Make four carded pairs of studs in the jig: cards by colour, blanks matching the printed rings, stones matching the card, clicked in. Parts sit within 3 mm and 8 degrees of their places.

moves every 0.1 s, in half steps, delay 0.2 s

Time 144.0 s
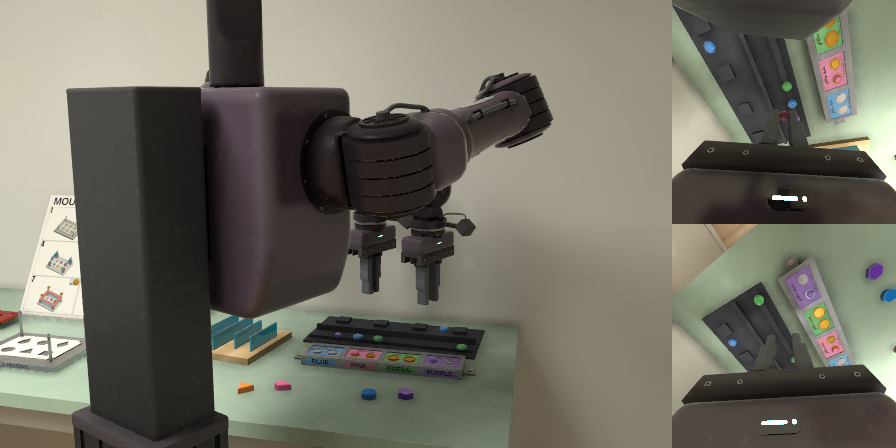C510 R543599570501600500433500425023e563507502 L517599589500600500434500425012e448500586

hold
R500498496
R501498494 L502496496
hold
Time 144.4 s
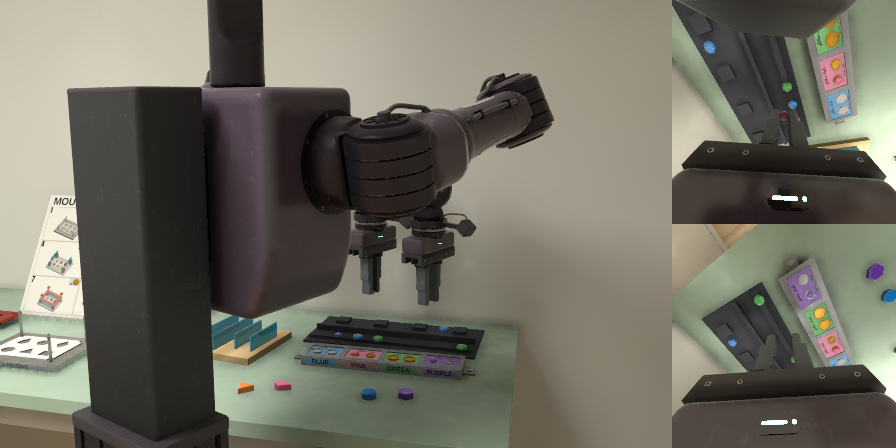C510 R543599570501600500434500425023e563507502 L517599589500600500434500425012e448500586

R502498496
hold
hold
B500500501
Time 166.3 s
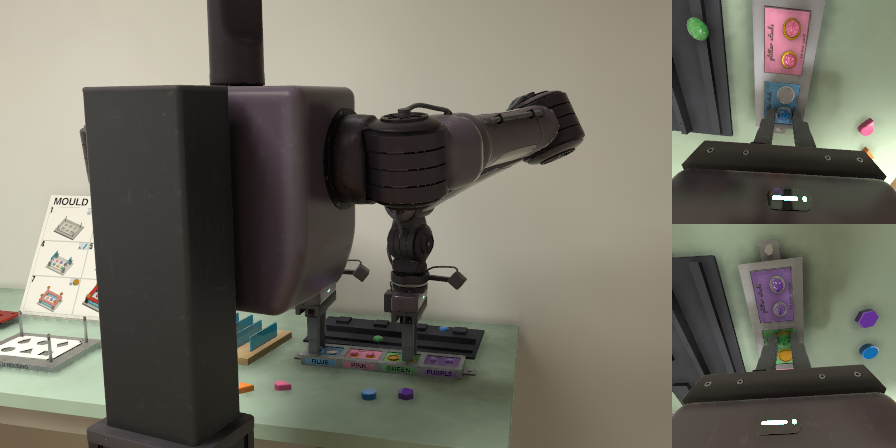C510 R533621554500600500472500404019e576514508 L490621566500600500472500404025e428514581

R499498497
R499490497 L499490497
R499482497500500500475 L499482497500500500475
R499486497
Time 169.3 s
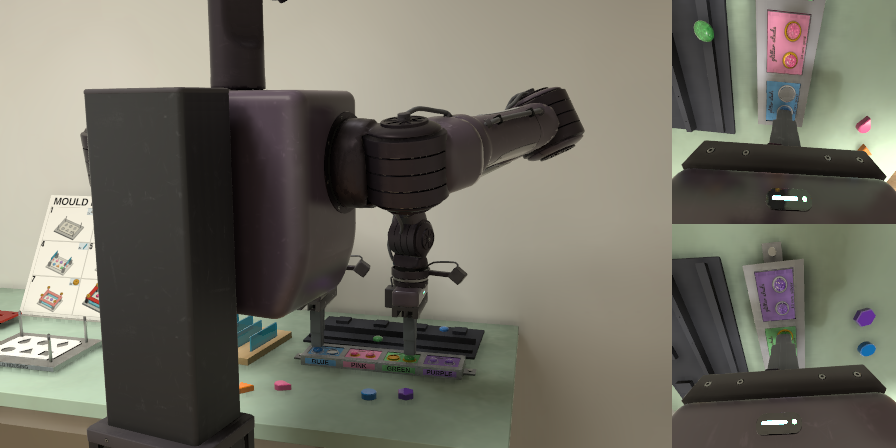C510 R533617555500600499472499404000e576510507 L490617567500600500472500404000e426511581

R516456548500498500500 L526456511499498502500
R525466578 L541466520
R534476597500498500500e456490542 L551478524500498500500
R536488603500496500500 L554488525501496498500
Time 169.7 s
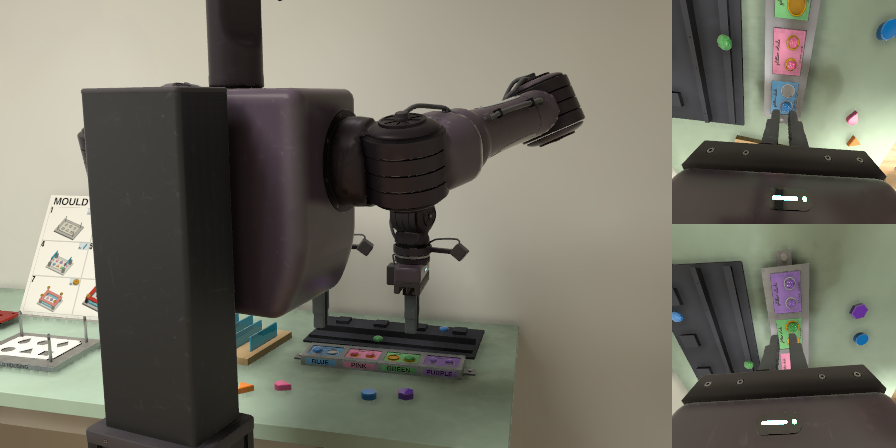C510 R535607562500600500473500404027e573506509 L494607568499600500473500404026e429506580

R536494605503496499500 L553496525
R535500600 L551498522500498500500
R532500592501498498500 L550498521500496500500
R523500569 L537500516
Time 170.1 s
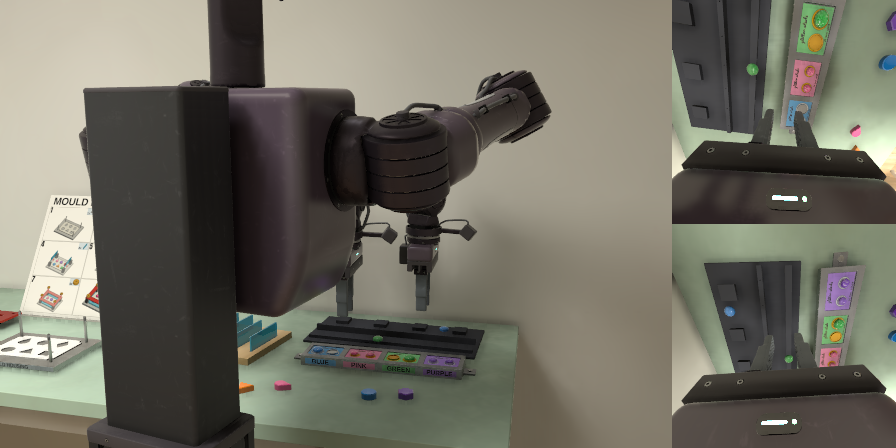C510 R544605586499600500475500403029e561508520 L506605574500600500475500403029e439507578

R512498544503498499500 L520500509
R506498518 L507498503
hold
hold
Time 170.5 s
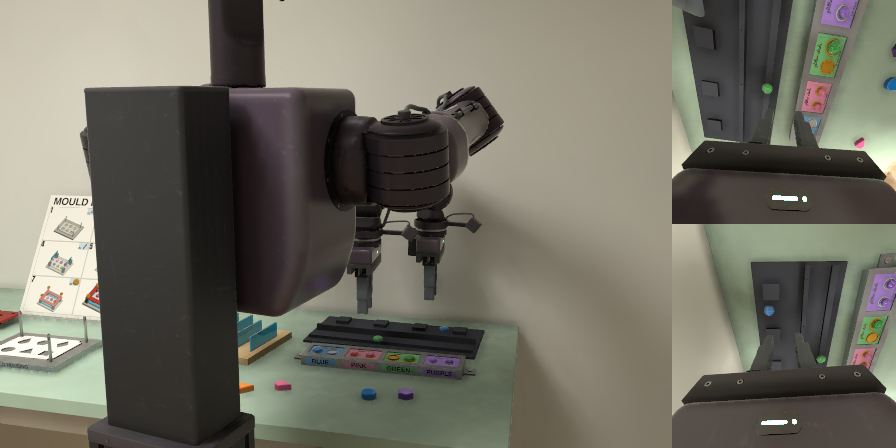C510 R548605600500600500476500403029e549512527 L513605578500600500477500403029e445508576

hold
hold
hold
R498500495 L498500499
R499500493
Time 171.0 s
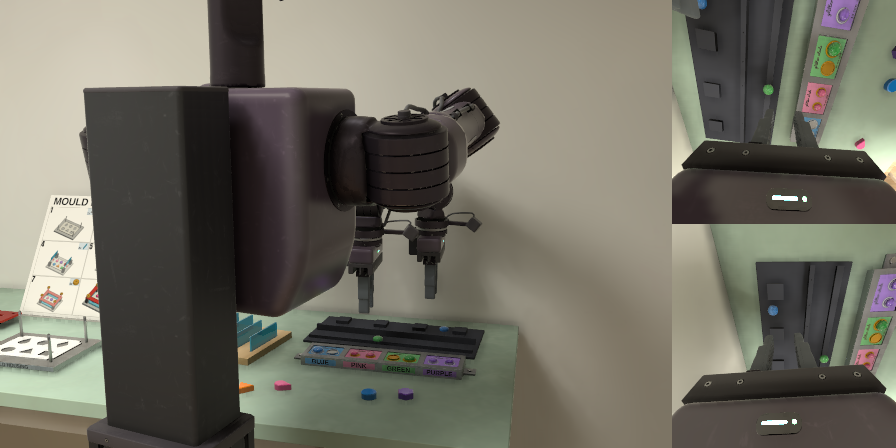C510 R548605600500600500476500403029e549512527 L514605578500600500477500403029e445508576

R499500493
L499500497
hold
hold
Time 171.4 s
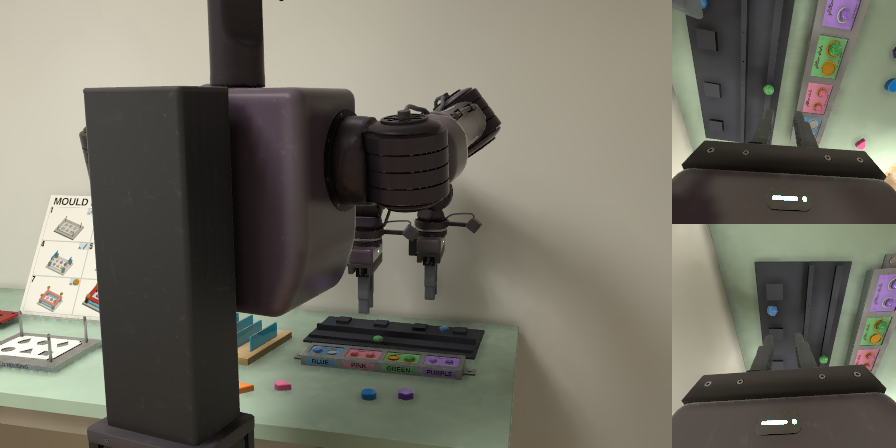C510 R548605599500600500476500403029e550512526 L514605578500600500477500403029e445508576

B503503496
B511511484
B519519471
B522522467
B518517475
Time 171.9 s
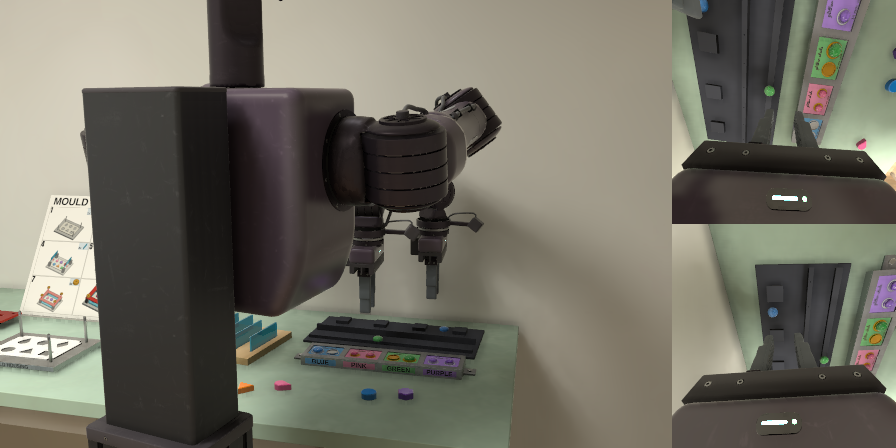C510 R550604599500600501474501403029e550512527 L515604579500600501475501403029e446508579

B508508489
hold
L498492484
hold
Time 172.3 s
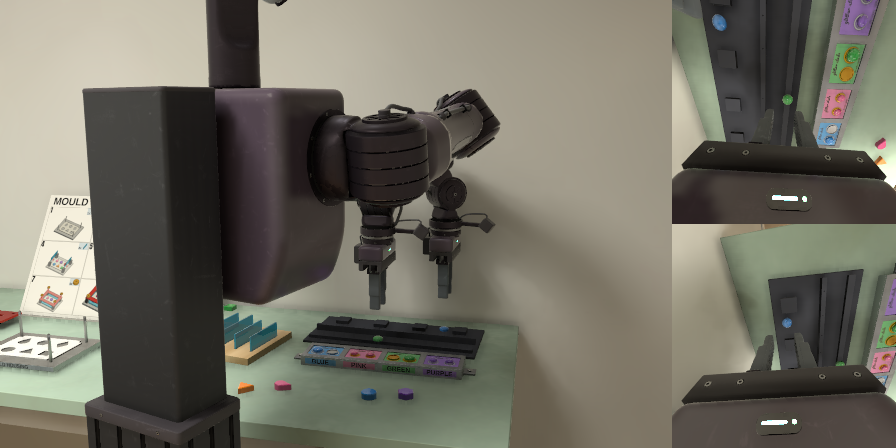C510 R556606605500600500467500406029e552512530 L520606587500600500468499405029e451508590

hold
hold
hold
hold
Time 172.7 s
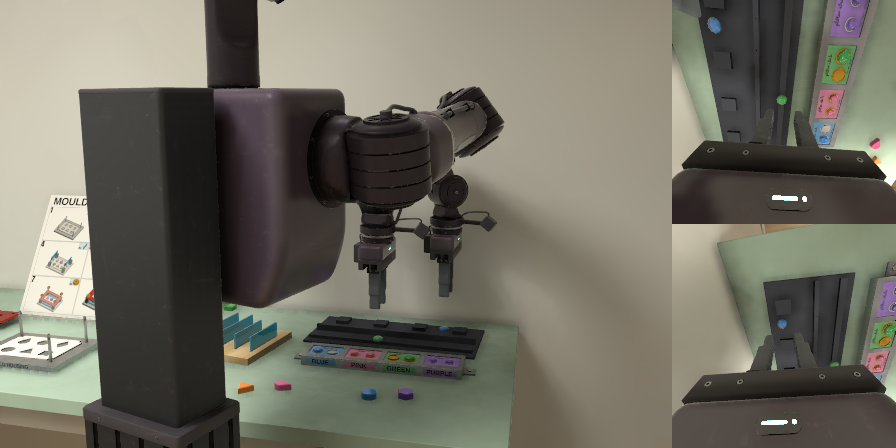C510 R556604602500600501467501406029e551512530 L520605584500600501468501405029e451508589

L498496495
hold
R499500497 L499502497
R499508497 L498512499
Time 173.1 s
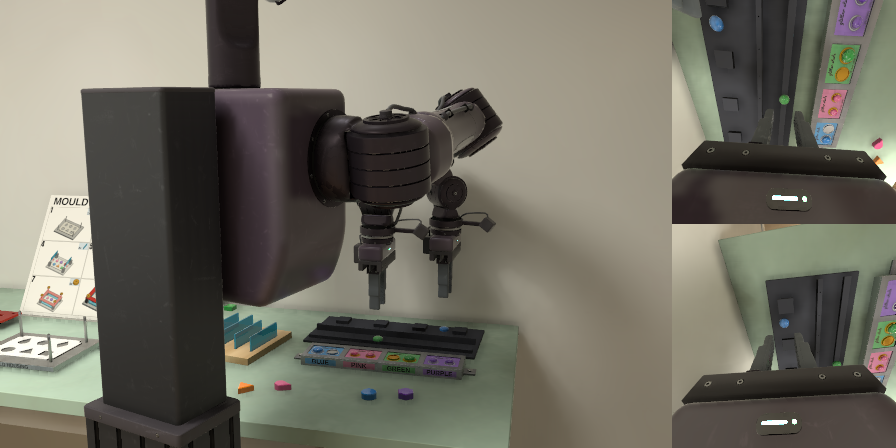C510 R556605603500600500467500405029e551512530 L520605584500600500468500405029e451508589

R497518497 L498518499
R497530497 L498512499
R497538497 L499508497
R497544497 L499524497
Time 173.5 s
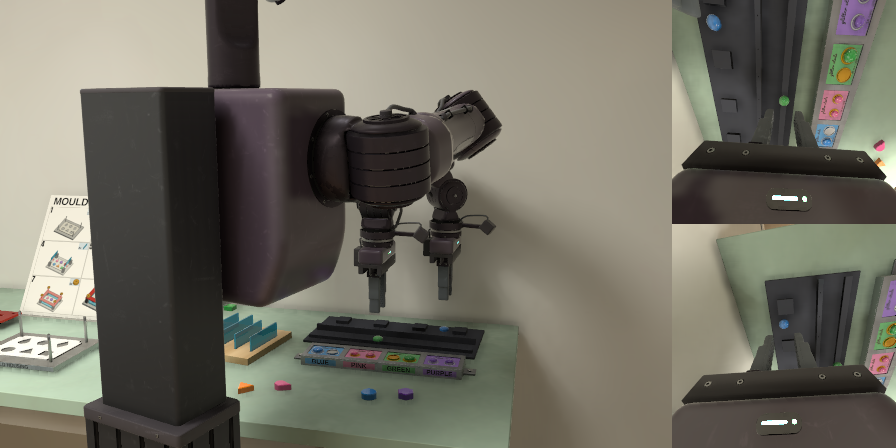C510 R556608603500600500467500406029e551515531 L520608585500600500468500405029e451510589

R499546497 L499542497
R499544497 L500550500
R497538497 L498548499
R498528495 L499538497
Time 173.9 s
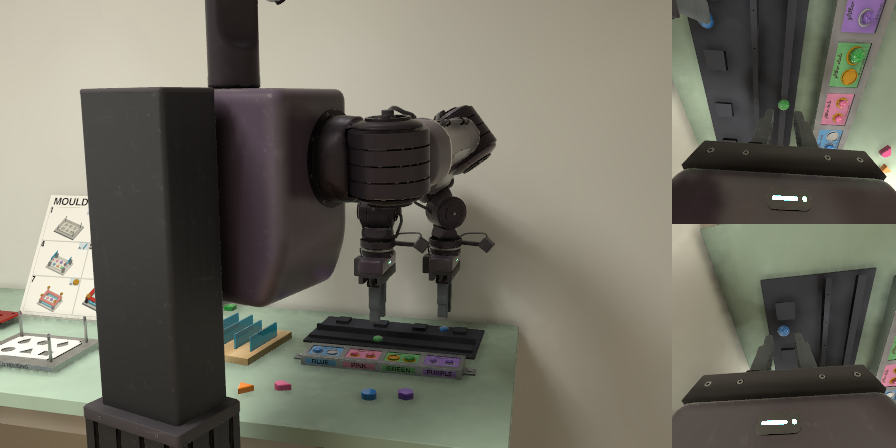C510 R556618603500600500467500406029e548522532 L520614584500600500468500405029e453515589

R498518495 L499526497
R498508495e487520505
Re488520503 L498502499
hold
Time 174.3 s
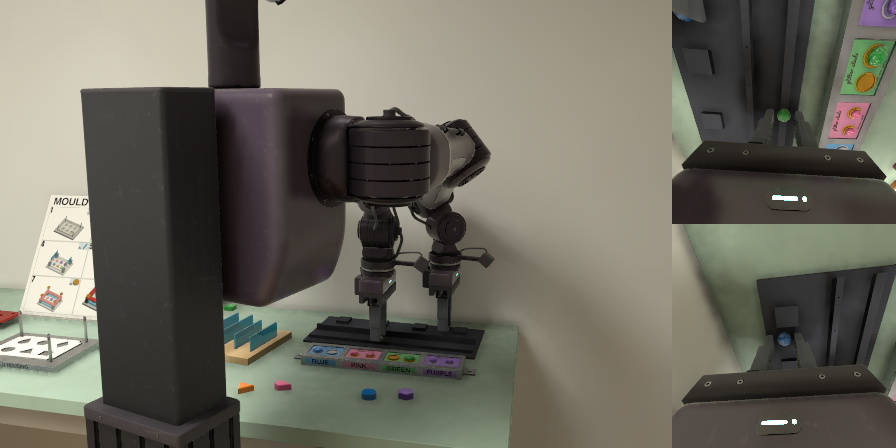C510 R556624603500600500467500405029e547526533 L520622585500600500468500405029e454518589

hold
R500498496500500500487 L499498497500500500487
hold
hold
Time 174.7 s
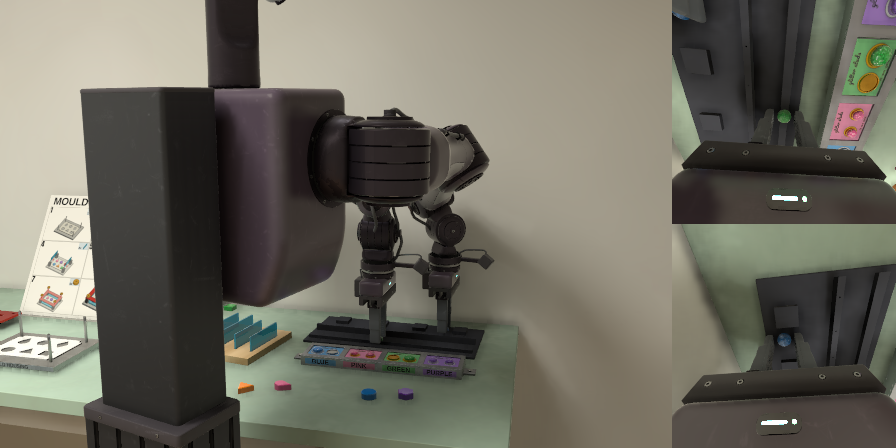C510 R556624603500600500467500406029e547527533 L520622585500600500468500405029e454518589

hold
hold
hold
R498494495 L498496499
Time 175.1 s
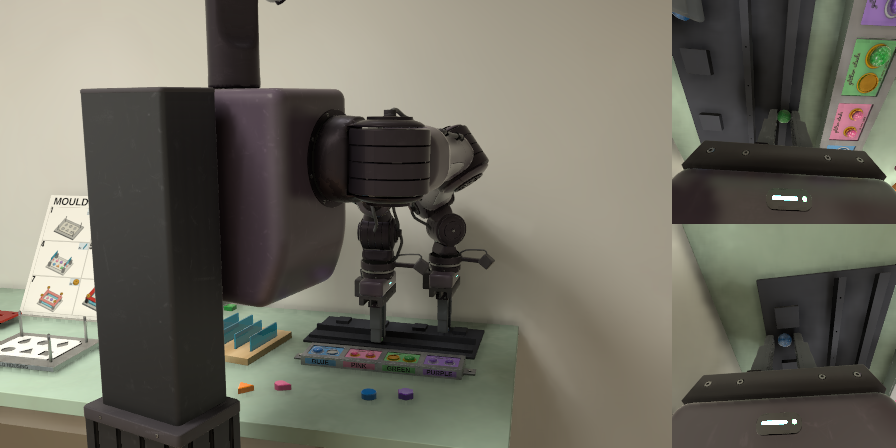C510 R556624603500600500467500406019e547527533 L520622584500600500468500405019e454518589

R498484495 L498488499
R499472493 L499474497
R499456491 L497458497e496474500
R499444487 L496448494e496468498
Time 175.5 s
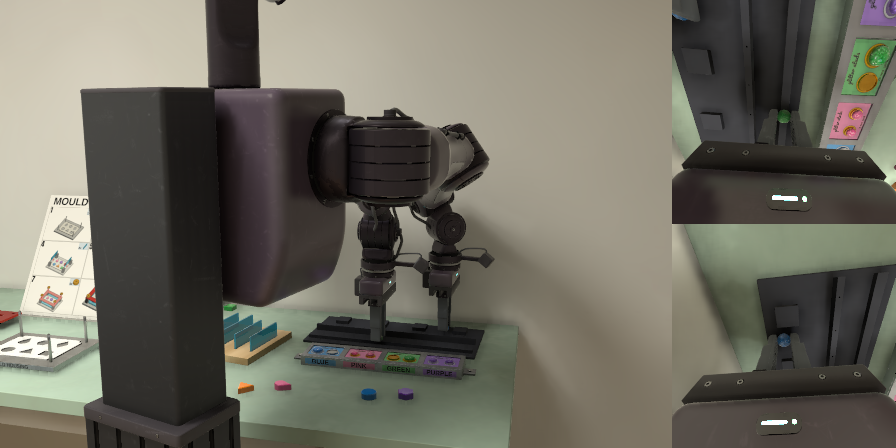C510 R556622603500600500467500405019e548525532 L520621585500600500468500405019e453517589

R501440468 L496446483
R505442443 L495448472500498500500
R505454417500498500500e576452439 L498458464
R498470399 L502472460500498500500
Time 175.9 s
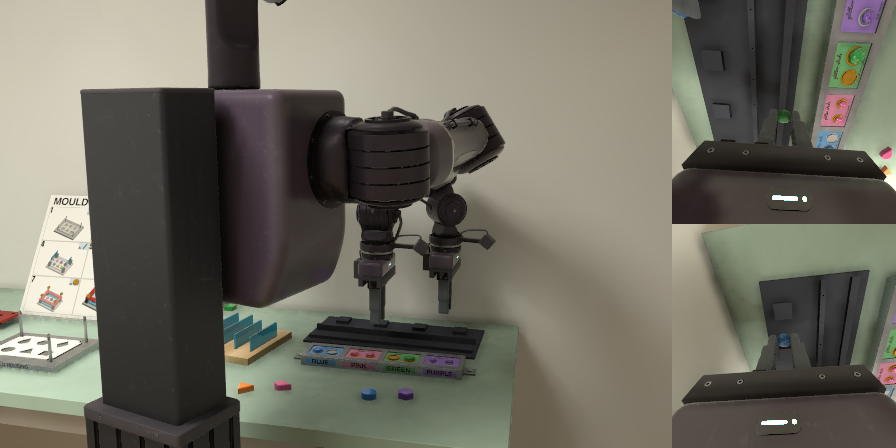C510 R556610599500600501467501405019e559515525 L519610582500600500468500405019e451510589

R493484390499496502500 L506486457
R491496385 L507496457500498500500
R488500386 L509500458
R488500386498498499500e543494425 L508500460500498500500
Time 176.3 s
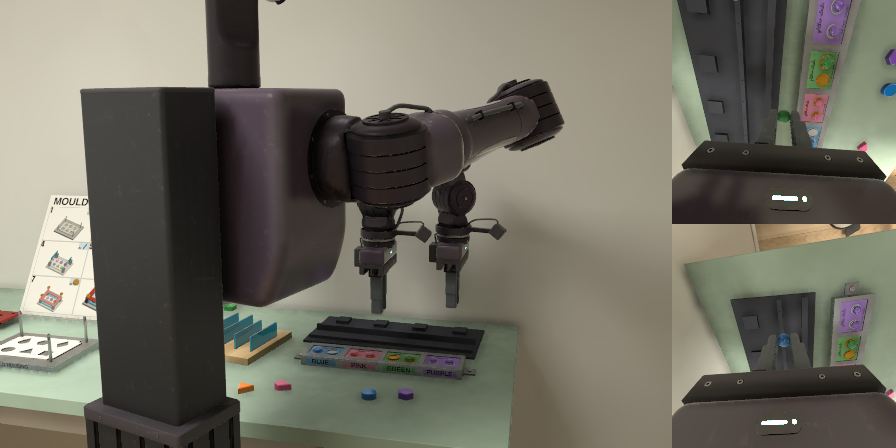C510 R556604577500600501469501405019e576508507 L520605574500600500469500405019e453509588

R487500388498496499500e537494424 L508500460e524494484
R486500390e531500422 L510498456500498500500e526482481
R487500394e526504424 L510498456e525488482
R487500403497498501500 L509498458498498499500e522498485
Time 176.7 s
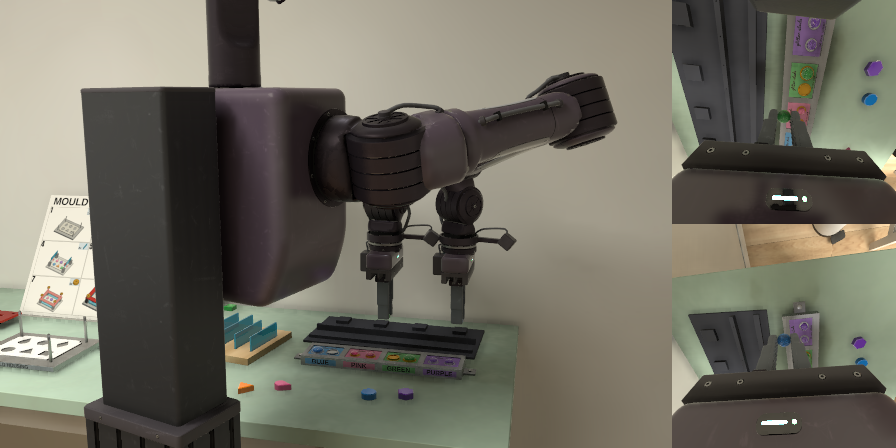C510 R554605552500600501471501404019e585508488 L523605565500600501471501404019e458507585

R490500428 L506500470e518504488
R490498457500498500500 L503500482e512504492
R493498482 L499498491e505506498
R496500494 Le503504499
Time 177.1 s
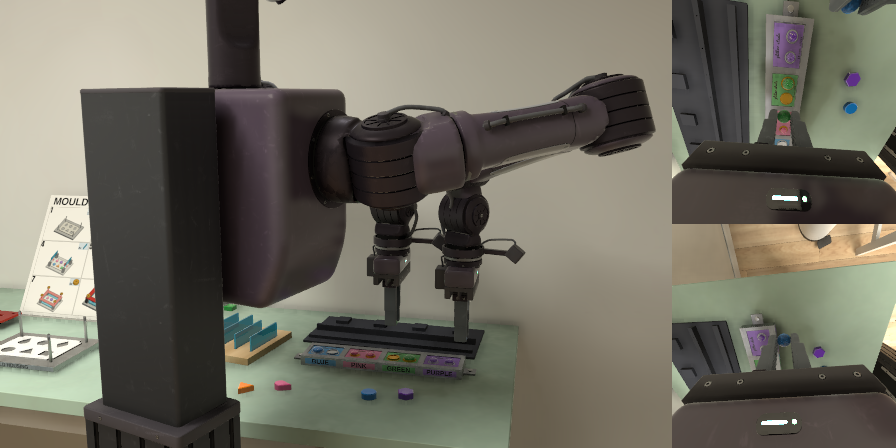C510 R552605533500600500472500404018e589509475 L525605557500600500472500404019e462507582

hold
hold
hold
hold
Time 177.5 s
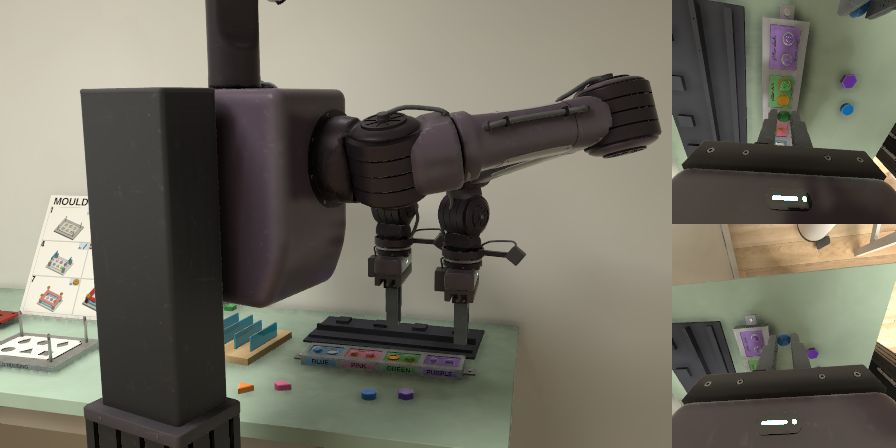C510 R552605532500600501472500404019e589509474 L525605556500600500472500404019e462507583

R497498501
R497496503
hold
hold
hold
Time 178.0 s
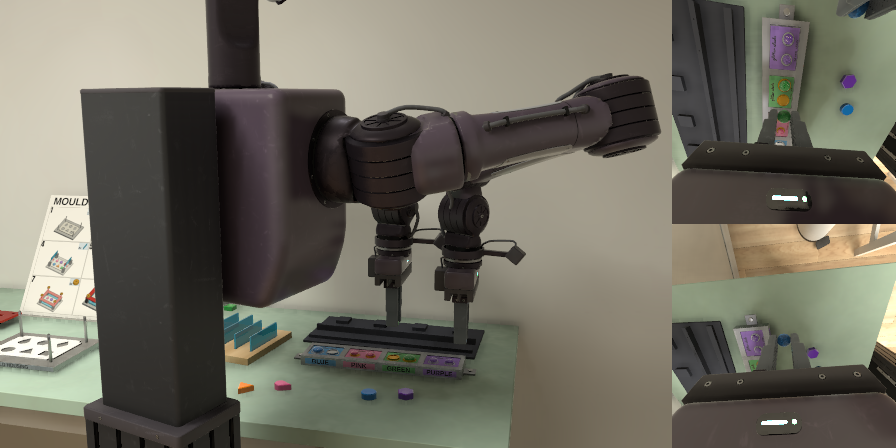C510 R552605532500600500472500404019e589509475 L525605556500600500472500404019e462507583

L498508499
L498520499
L498532499
L498540499
L498544499
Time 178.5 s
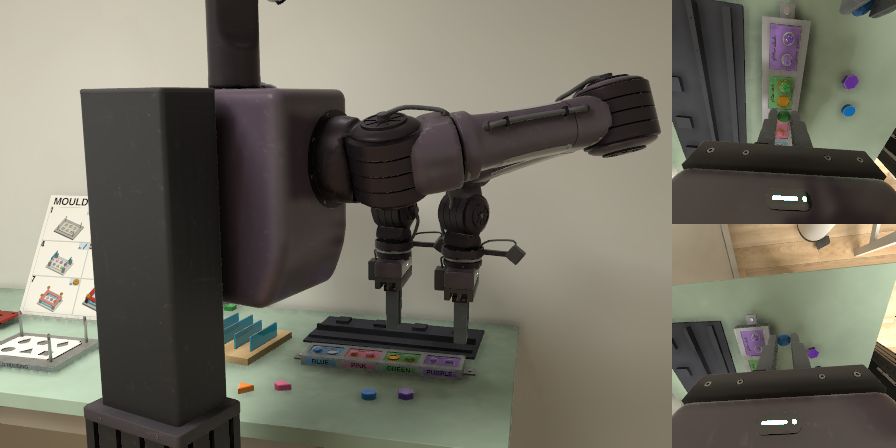C510 R552605532500600500472500404019e589509475 L525608556500600500472500404019e463510582

L498542499
L498532499
L496524500
hold
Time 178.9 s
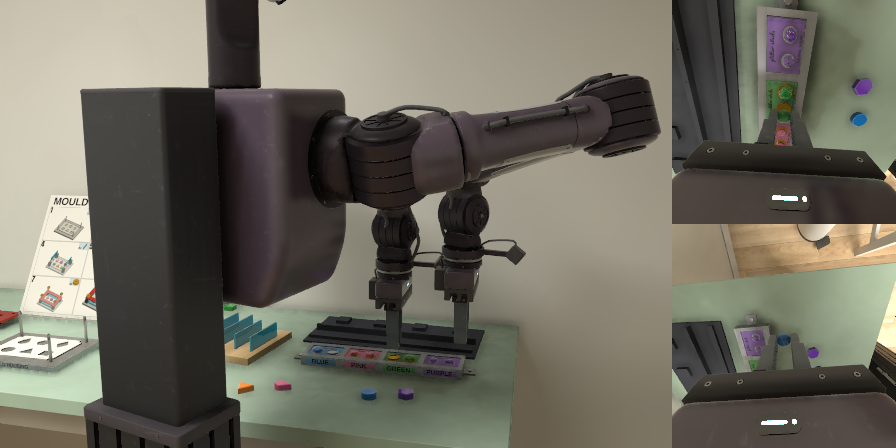C510 R552605533500600500472500404019e589509475 L526617556500600500472500404019e464515582

hold
L498498499
hold
hold
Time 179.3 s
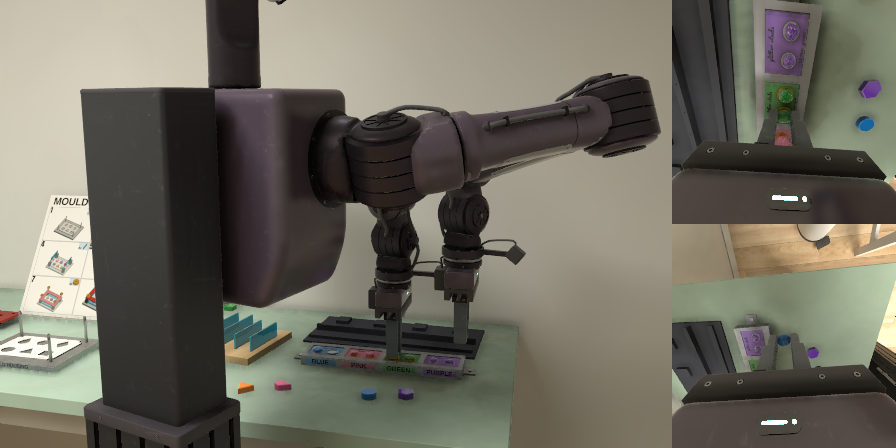C510 R552605532500600500472500404019e589509475 L526620556500600500472500404019e465516582

L498502499503498499500
L498504499
L496504498500500500500
L496502498500500500506
L498502499500500500500
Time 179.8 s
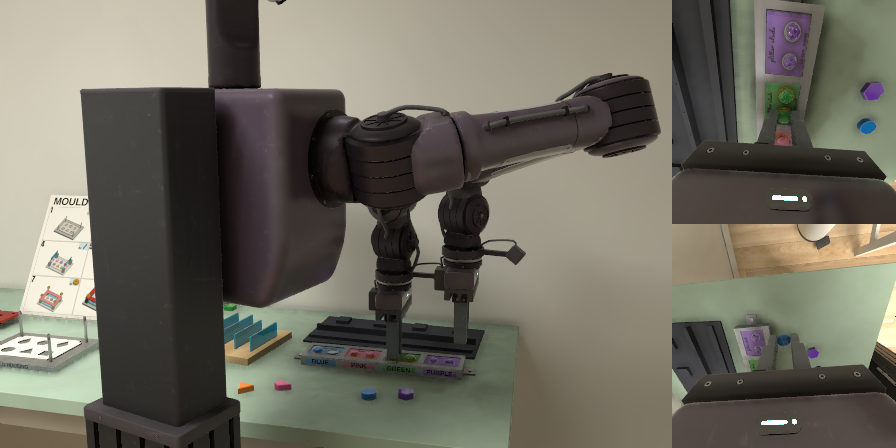C510 R552605532500600500472500404019e589509475 L526621556500600501473501404019e465517582

L498500499
hold
hold
L496490500
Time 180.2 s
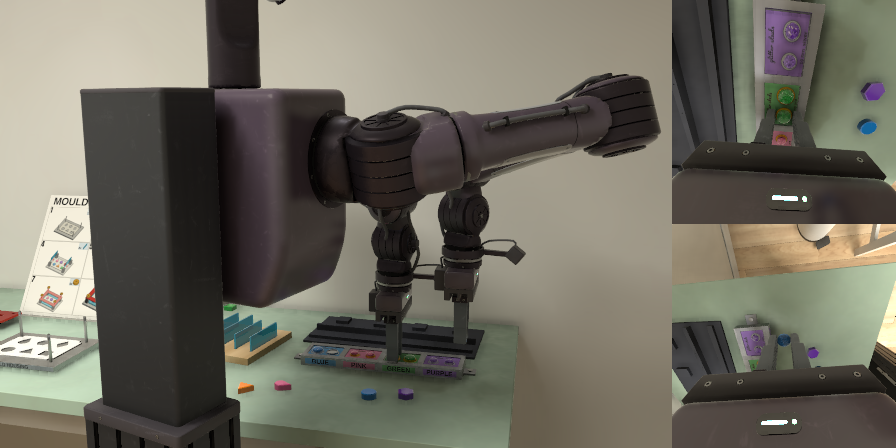C510 R552605532500600500472500404019e589509475 L526621556500600501473501404025e465517582

L496482500500500500475
L496486498
L496494498
hold
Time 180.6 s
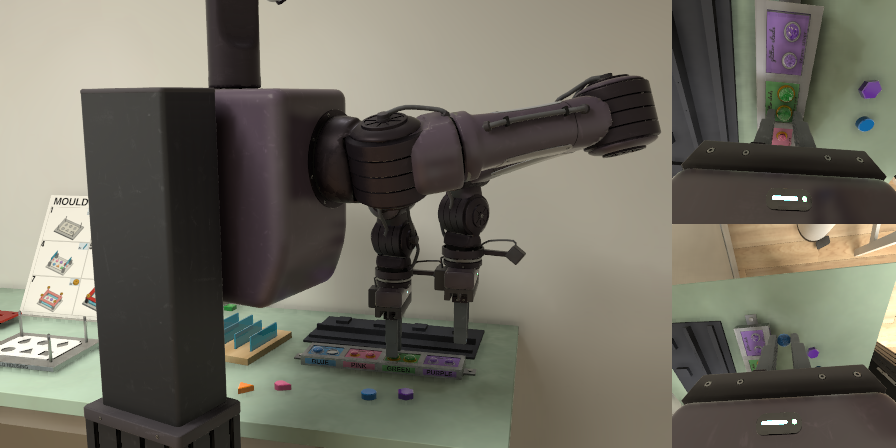C510 R552605532500600500472500404019e589509475 L525619556500600501472501404025e465516582

hold
hold
L498500499
L498504499
L498508499
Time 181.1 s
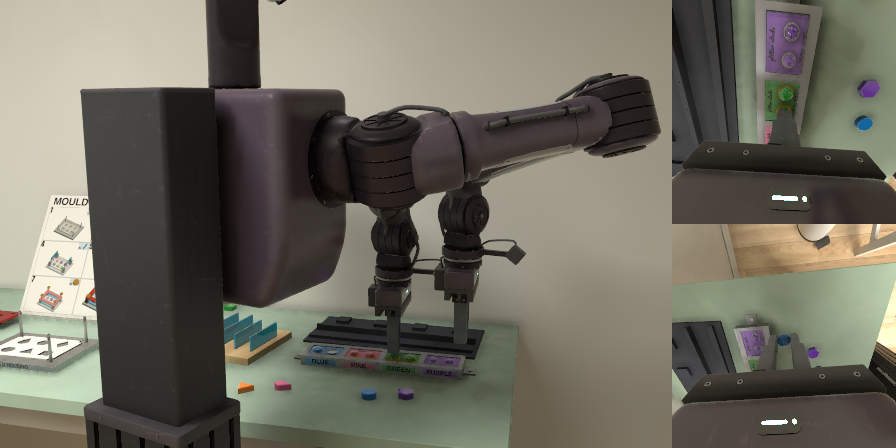C510 R552605532500600500472500404019e589509475 L525619556500600501473500404000e464516582

L498512499e506502496
L498518499
L496524498
L496528498
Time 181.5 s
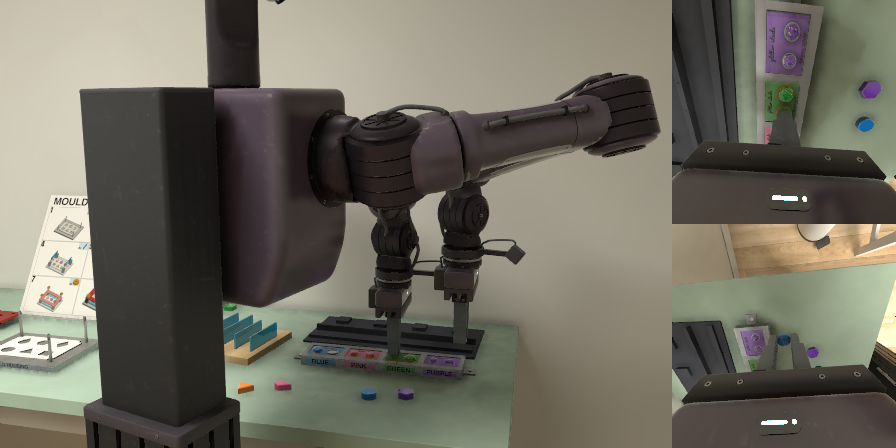C510 R552604532500600501472501404019e589508475 L526619556500600501473501404000e465515582

L496528498
hold
hold
hold
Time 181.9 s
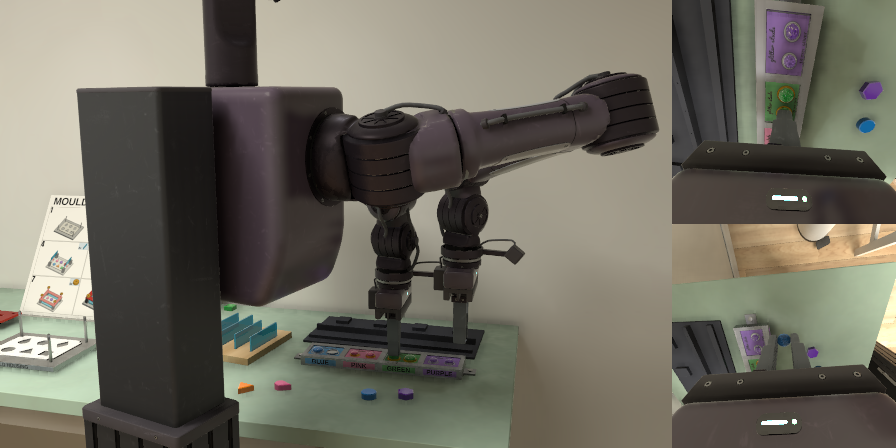C510 R552604532500600501472501404019e589509475 L526620556500600501473501404000e465516581

hold
L496516498
L496502498
L496492498
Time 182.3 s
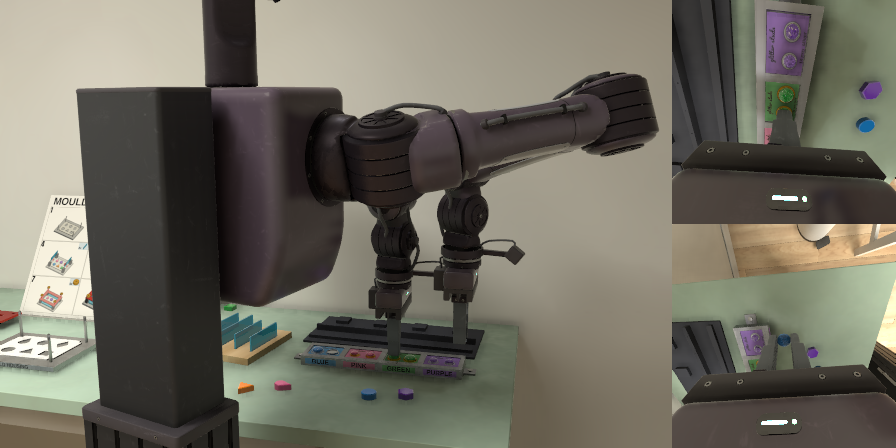C510 R552605532500600501472501404019e589509475 L526620556500600501473501404000e465516581

L496482498500500500526
R494496499 L494464499
R490498502 L488454502
R473500512 L470452513
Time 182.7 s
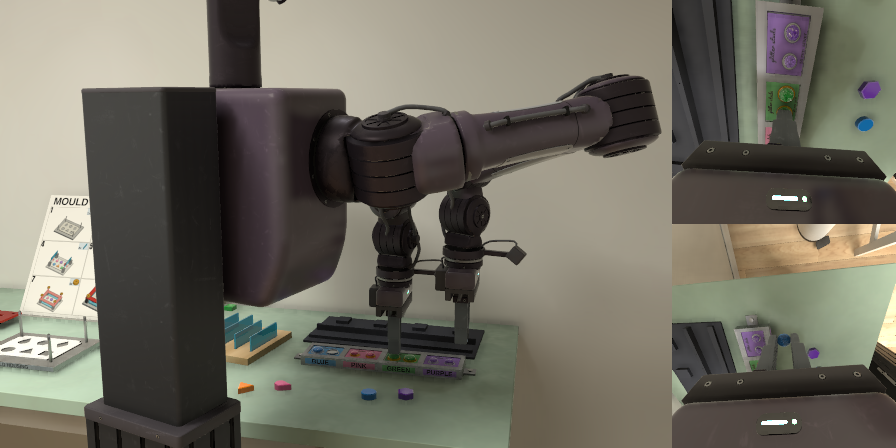C510 R552605533500600500472500404019e589508475 L526617556500600500472500404000e464514582

R452500525 L446456525e446466529
R425498542 L418464539e423468539
R405498553 L397476547e404476541
R395498557 L390488549e395484538
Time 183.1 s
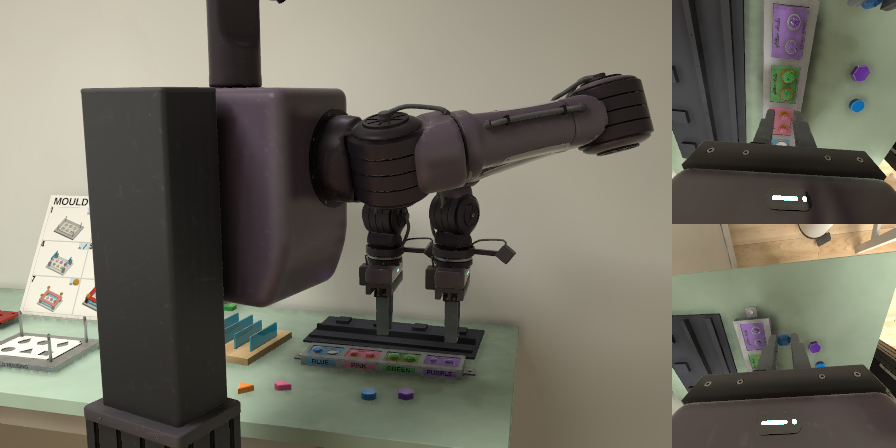C510 R545605537500600500472500404019e586508486 L517607560500600501472501404026e452507588

R395500557 L391496547e392488530
R395500557e427486604 L393498547500500500500e391494521
R397498558e417480597 L395500546e386498512
R399498557e416494584 L399500544e393500502
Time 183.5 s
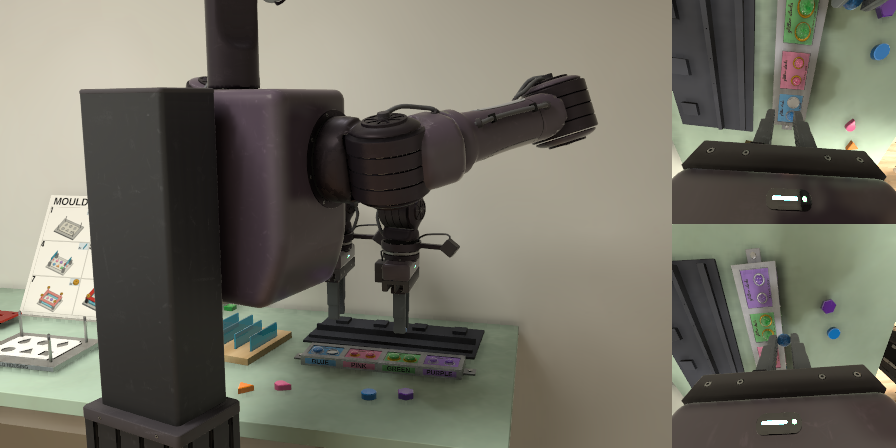C510 R522605550500600500472500404019e573506511 L493605572500600500473501404026e427504595

R406500551e420508570 L406500540e400502494
R429498539 L431500529e425502492
R456498522 L461500516
R483500508 L485498504
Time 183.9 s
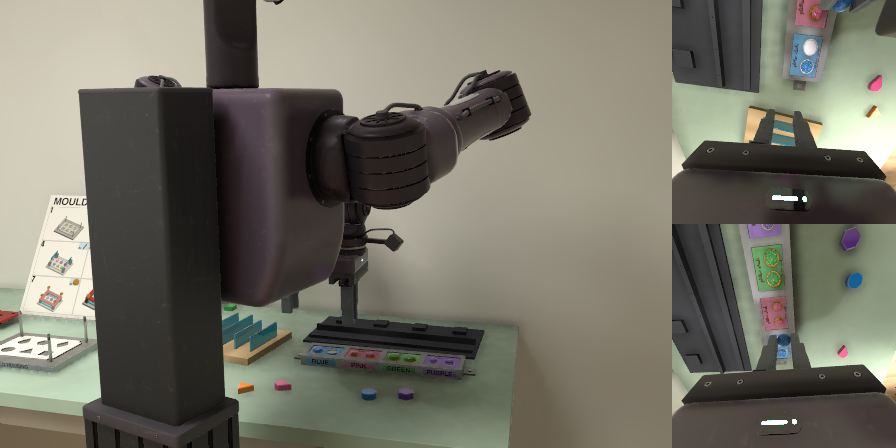C510 R503605561500600500472500404019e559506524 L474605580501600500473500404026e409504595

L498498499
hold
R499498497
R496500498
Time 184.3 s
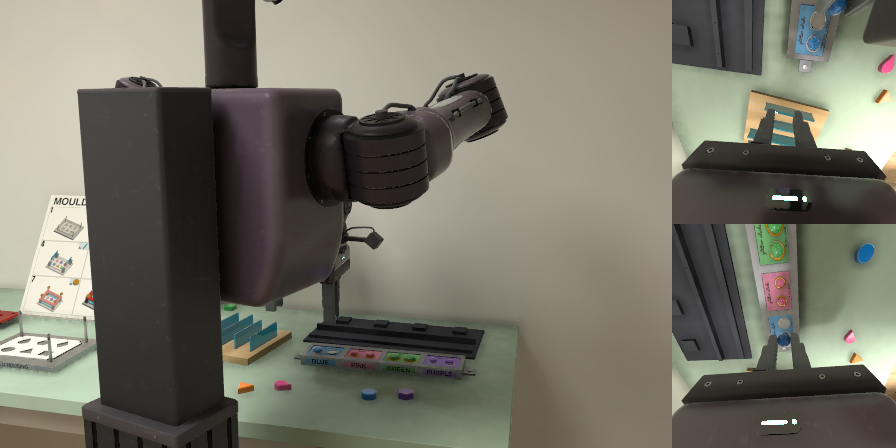C510 R497605565500600500472500404019e554507527 L469605583500600500473500404026e403504594

R499508497
R502518496
R503530497
R503540497
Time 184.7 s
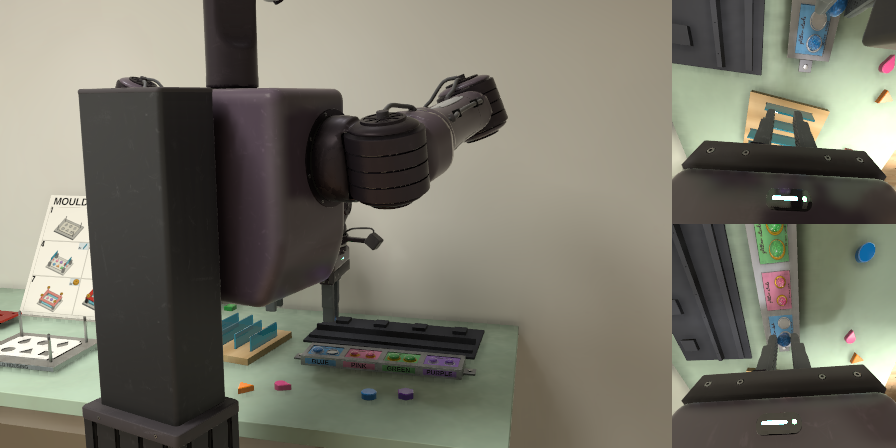C510 R497606565500600500472500404019e554508528 L468605583500600500473500404026e403504594

R501546498
R499542497
R499534497
R501522498
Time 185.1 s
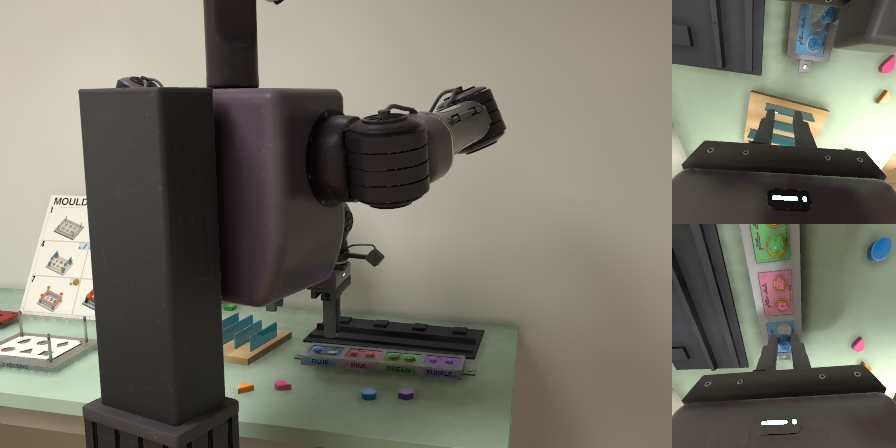C510 R497615565500600500472500404019e553514529 L468605583500600500473500404026e403504594

R502510496
R502502496
hold
hold
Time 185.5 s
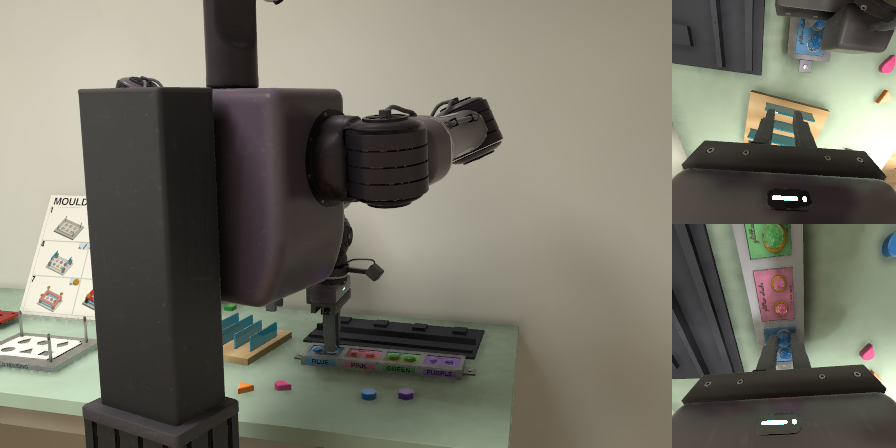C510 R497620565500600500472500404019e552516530 L468605583500600500473500404026e403504594

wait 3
R502498496
hold
hold
R501500498
hold
hold
R501502498
R501504498
R501504498
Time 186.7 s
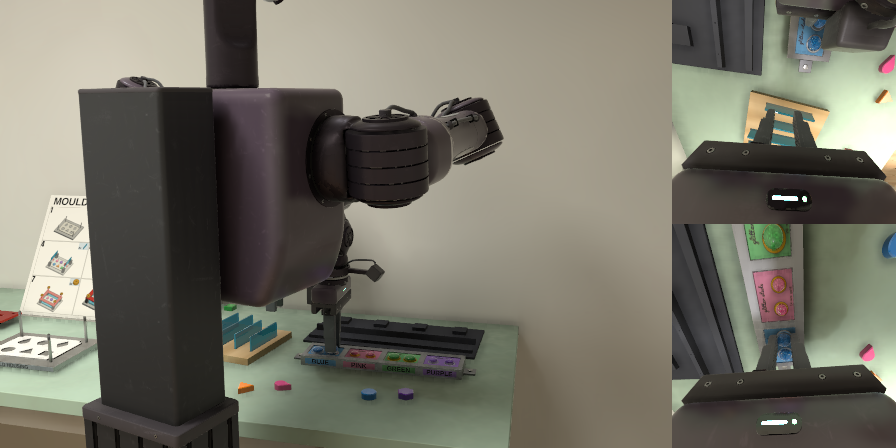C510 R497620565500600500472500404019e552516530 L468605583500600500473500404026e403504594

R501504498500500500506
hold
hold
hold
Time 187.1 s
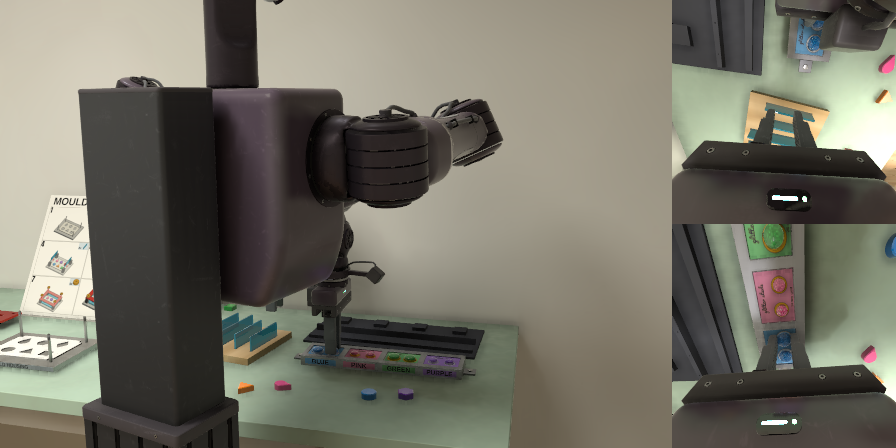C510 R497621565500600500472500404019e552516530 L468605583500600500473500404026e403504594

hold
hold
R500492496
R500484496
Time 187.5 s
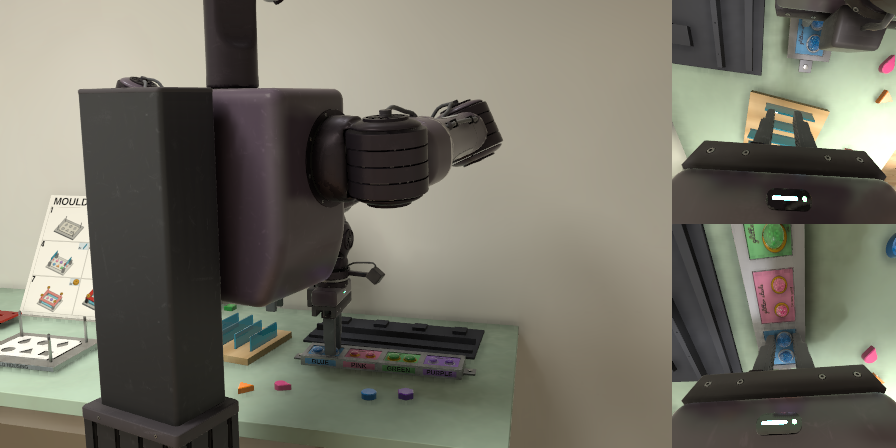C510 R497621565500600500472500404025e552517530 L468605583500600500473500404026e403504594

R502484496500500500475
hold
hold
R501498498
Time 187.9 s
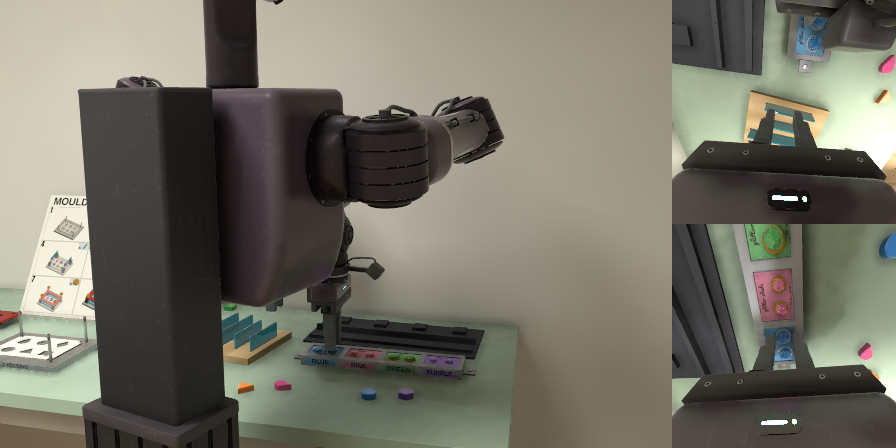C510 R497618564500600500472500404025e553515529 L468605583500600500473500404026e403504594

R501498498
hold
R501502498
R501506498
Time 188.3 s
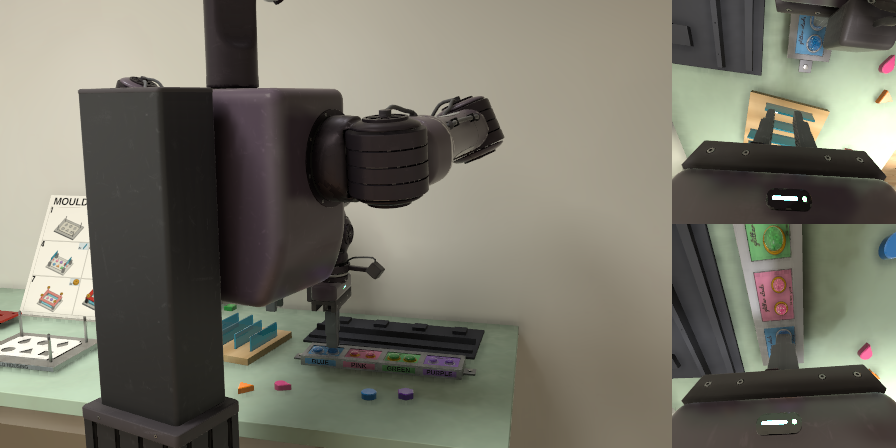C510 R497618564500600500472500404000e553515529 L468605583500600500473500404026e403504594

R502510496
R502514496e497504503
R502520496
R502526496
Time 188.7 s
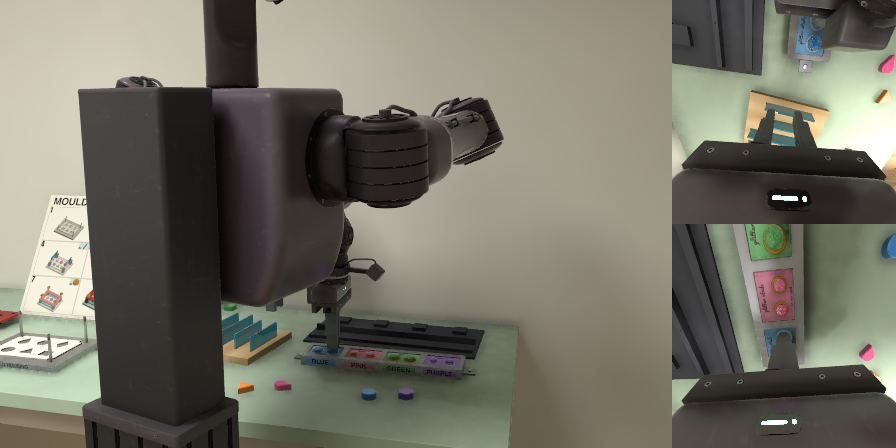C510 R497619565500600500472500404000e552515530 L468605583500600500473501404026e403504594

R502526496
hold
hold
R502514496
